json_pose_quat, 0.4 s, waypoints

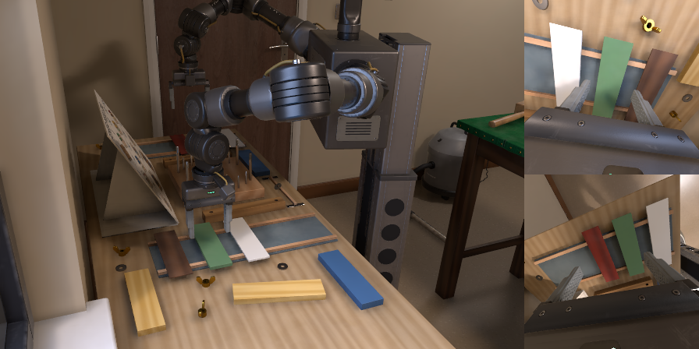R 522 -303 147, 0 0 -100, -98 -17 0, 110. L 443 425 68, 0 0 -100, 96 28 0, 74. Base. Camera 412 1408 661, -8 -90 -42, -100 8 2
{"right": {"position": [0.522, -0.303, 0.147], "rotation": [0.000, 0.766, -0.643, 0.001], "gripper": 0.110}, "left": {"position": [0.443, 0.425, 0.068], "rotation": [0.000, 0.601, 0.799, 0.000], "gripper": 0.074}, "base": [0.000, 0.000, 0.000]}

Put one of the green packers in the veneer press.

{"left": {"position": [0.438, 0.427, 0.027], "rotation": [0.000, 0.596, 0.803, -0.001]}}
